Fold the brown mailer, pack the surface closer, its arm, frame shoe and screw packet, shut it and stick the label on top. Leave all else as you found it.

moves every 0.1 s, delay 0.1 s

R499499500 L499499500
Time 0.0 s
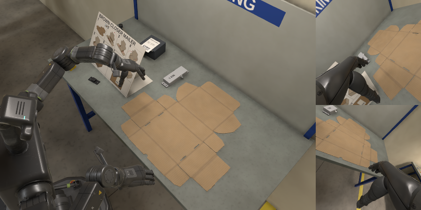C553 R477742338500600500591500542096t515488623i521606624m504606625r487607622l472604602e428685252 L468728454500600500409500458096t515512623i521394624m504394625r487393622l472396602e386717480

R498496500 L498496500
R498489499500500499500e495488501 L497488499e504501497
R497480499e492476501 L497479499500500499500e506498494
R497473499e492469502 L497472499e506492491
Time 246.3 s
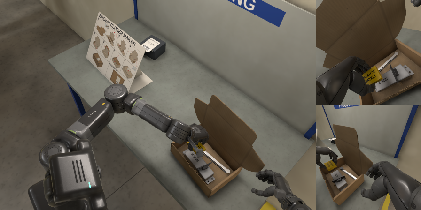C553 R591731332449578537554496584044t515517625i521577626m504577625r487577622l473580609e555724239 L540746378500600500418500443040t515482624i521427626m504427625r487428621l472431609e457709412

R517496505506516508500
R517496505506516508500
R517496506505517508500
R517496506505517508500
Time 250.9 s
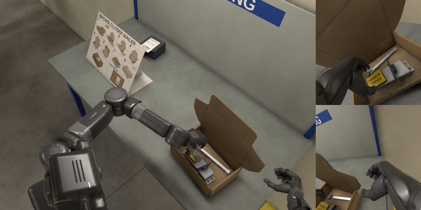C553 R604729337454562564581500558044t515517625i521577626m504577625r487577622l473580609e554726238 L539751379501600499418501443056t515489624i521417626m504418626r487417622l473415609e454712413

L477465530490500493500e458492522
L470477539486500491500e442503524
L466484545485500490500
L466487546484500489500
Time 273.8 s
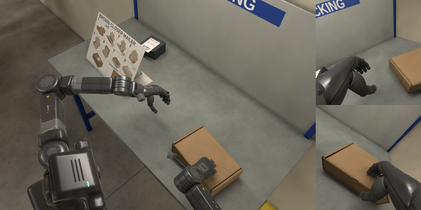C553 R541756354499599517578491562059t515509624i521585625m504583625r488585622l473587609e558711259 L503732420535592482423517438051t515486625i521421625m504421625r488420622l473419610e389705422

R500476498
R500465499500500500500m500501500e500479503
R500465499m500503500e500478502
R500477499
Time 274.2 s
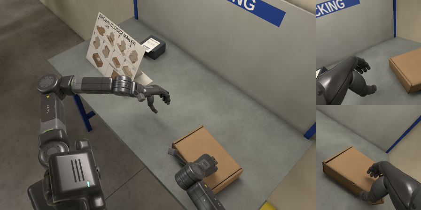C553 R541745354498599516578491562059t515509624i521585625m504582625r488585622l473587609e558705259 L503732420535592482423517438051t515486625i521421625m504421625r488420622l473419610e389705422

R500491499
hold
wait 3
R500498498
L500498497
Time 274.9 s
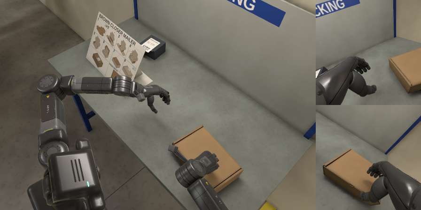C553 R541743354498599516578491562060t515509624i521585625m504584625r488585622l473587609e558704260 L503732420535592482423517438051t515486625i521421625m504421625r488420622l473419610e389705422

hold
R500499498
hold
hold
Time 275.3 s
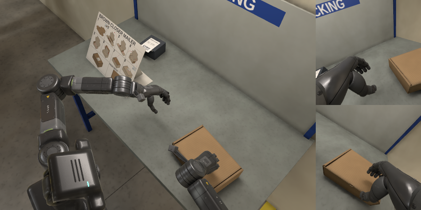C553 R541742354498599516578491562060t515509624i521585625m504584625r488585622l473587609e558704259 L503732419535592482423517438051t515486625i521421625m504421625r488420622l473419610e389705422

R516496494505495497500t500503500i500497500m500497500r500497500l500497500
R533493490510490493500t500509500i500492500m500492500r500492500l500491500
R542492487512488492500t500512500i500488500m500488500r500488500l500488500
R542492487512488491500t500504500i500498500m500499500r500494500l500495500
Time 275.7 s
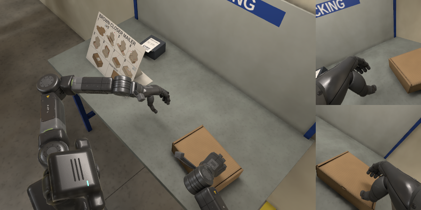C553 R552740352503596526569479569045t515516624i521578625m504577625r488578622l473578609e558706246 L503732419535592482423517438051t515486625i521421625m504421625r488420622l473419610e389705422

R542493488512488491500t501517497i500492499m500496499r500495500l500496500
R541492489512488491500t500501500i500496500m500497500r500497500l500498500e492505460
R542492488512488492500t500502500e491502463
R541493488512488492500t500503500i500497500m500499500e492501471
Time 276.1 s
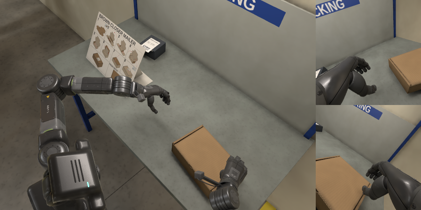C553 R569737348509590543552459575033t515523624i521572625m504572625r488572622l473574609e555709230 L503732419535592482423517438051t515486625i521421625m504421625r488420622l473419610e389705422

R541494488512488492500t502521495i500489498m500496499e493500477
R539492489512488492500t500502500i500498500m500499500e495493485
R530492492510491493500t499493502i500503501e497488491
R521495494507495495500
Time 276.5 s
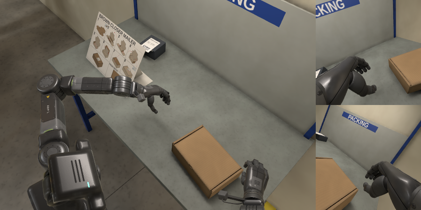C553 R585735344510581558535443574024t516530623i521568625m504570625r488572622l473574609e553706223 L503732419535592482423517438051t515486625i521421625m504421625r488420622l473419610e389705422

R514497496505496497500e500497500
R514496496504497497500i500501500e500505500
R514496497504497496500e499518499
R515497496504496496500e499529501
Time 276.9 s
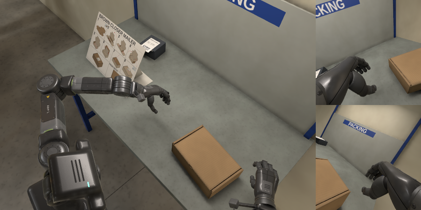C553 R591733343511577563529437572033t515523625i521571626m504571625r488572622l473574609e553708222 L503732419535592482423517438051t515486625i521421625m504421625r488420622l473419610e389705422

R520496495506494496500e498539505
R525495493507492495500
R529494492509491493500
R535494491510490492500
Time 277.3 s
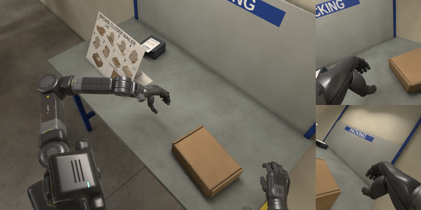C553 R601731341509570571517429568033t515523625i521571626m504571625r488572622l473574609e552724226 L503732419535592482423517438051t515486625i521421625m504421625r488420622l473419610e389705422

R536494491511490492500
R523495494507493495500
hold
hold
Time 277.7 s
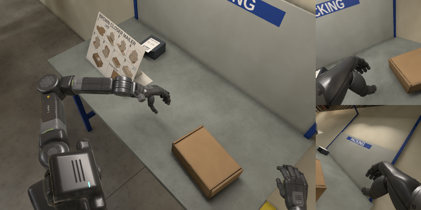C553 R611730339506562578505422562033t515523625i521571626m504571625r488572622l473574609e553731236 L503732419535592482423517438051t515486625i521421625m504421625r488420622l473419610e389705422

hold
hold
R500499499 L500499500
B500501501
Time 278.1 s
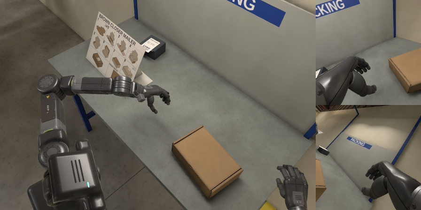C553 R611730338506562578505422562033t515523625i521571626m504571625r488572622l473574609e553731236 L503732419535592482423517438051t515486625i521421625m504421625r488420622l473419610e389705422

B503508509
B508520523
B513534538
R496499508500500499500 B516545549
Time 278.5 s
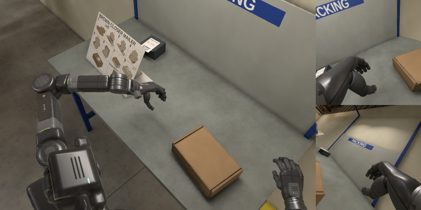C553 R606730356501562579502421562033t515523625i521571626m504571625r488572622l473574609e554731251 L493731430536592485427517434051t515486625i521421625m504421625r488420622l473419610e379705427

B518553558
B519556561
B518555560
B517551556
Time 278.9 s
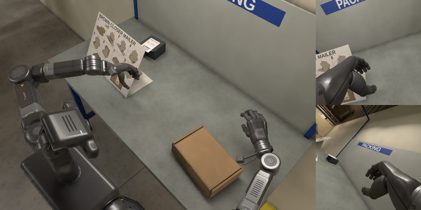C553 R584730411488562578490421561033t515523625i521571626m504571625r488572622l473574609e552731296 L459733463538592490440517422051t515486625i521421625m504421625r488420622l473419610e348705438

B515543548
B511532535
B507519520
B504508510
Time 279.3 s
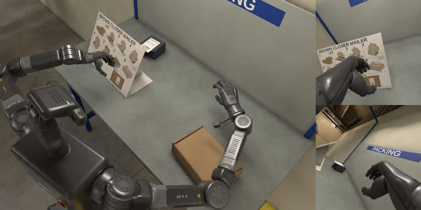C553 R564730441479562576483422560033t515523625i521571626m504571625r488572622l473574609e546731323 L435732479539592495449517415051t515486625i521421625m504421625r488420622l473419610e328705442

B508507512
B516517525
B526528540
B533537551
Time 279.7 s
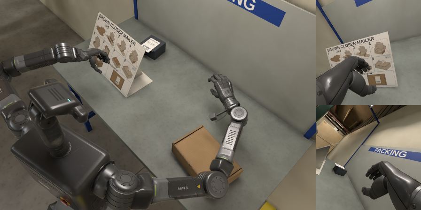C553 R557730457474561575480421557033t515523625i521571626m504571625r488572622l473574609e545731342 L425731486539592499455518412051t515486625i521421625m504421625r488420622l473419610e319705444

B538543559
B540546562
B539544560
B535539554
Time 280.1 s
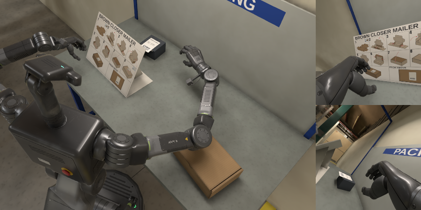C553 R524730508461562568469421553033t515523625i521571626m504571625r488572622l473574609e535731389 L389733512539592505472517405051t515486625i521421625m504421625r488420622l473419610e294705449

B528532545
B520523533
B511512518
hold
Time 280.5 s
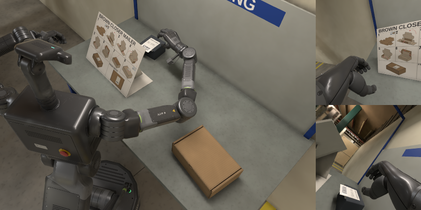C553 R502730531454562564463422550033t515523625i521571626m504571625r488572622l473574609e526731414 L367732521539592509482517403051t515486625i521421625m504421625r488420622l473419610e280705448

hold
hold
hold
hold
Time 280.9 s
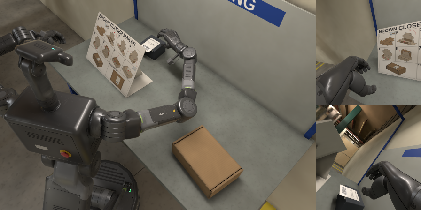C553 R504730530454561564464421550033t515523625i521571626m504571625r488572622l473574609e526731414 L369732520538592509482517403051t515486625i521421625m504421625r488420622l473419610e280705448

hold
hold
R500498498500500500500
hold
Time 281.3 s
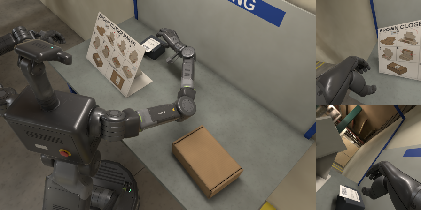C553 R503730530454562564464421550033t515523625i521571626m504571625r488572622l473574609e526731414 L368732521538592509482517403051t515486625i521421625m504421625r488420622l473419610e280705449

hold
R494517501
R488535502
R485546502
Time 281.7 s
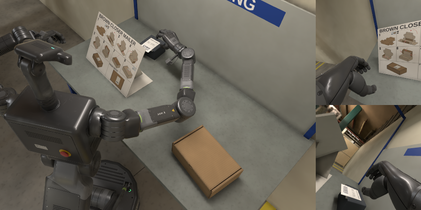C553 R501737531454562564464421550033t515523625i521571626m504571625r488572622l473574609e524735414 L368732521538592509482517403051t515486625i521421625m504421625r488420622l473419610e280705449

R486545502
R485544503
R483541505500501500500
R477528514
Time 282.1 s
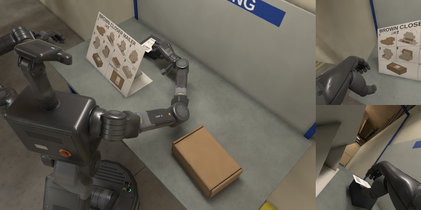C553 R494756533454562564464421550033t515523625i521571626m504571625r488572622l473574609e518745416 L368732521538592509482517403051t515486625i521421625m504421625r488420622l473419610e280705449

R473514522
R478504522
R488501516
R496498513
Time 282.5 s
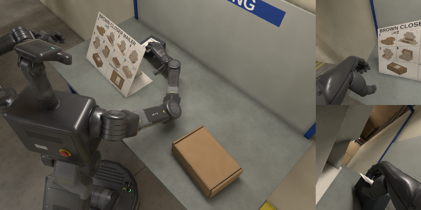C553 R486760541454562564464421550033t515523625i521571626m504571625r488572622l473574609e510747424 L368732521538592509482517403051t515486625i521421625m504421625r488420622l473419610e280705449

R497498511
R498498506
hold
hold
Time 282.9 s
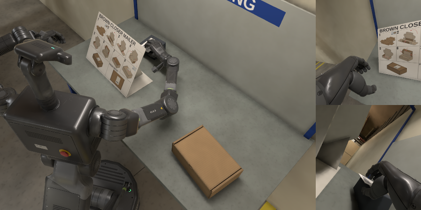C553 R485760545454562564464421550033t515523625i521571626m504571625r488572622l473574609e508746427 L368732521538592509482517403051t515486625i521421625m504421625r488420622l473419610e280705449

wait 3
R500498500
hold
hold
R500499499
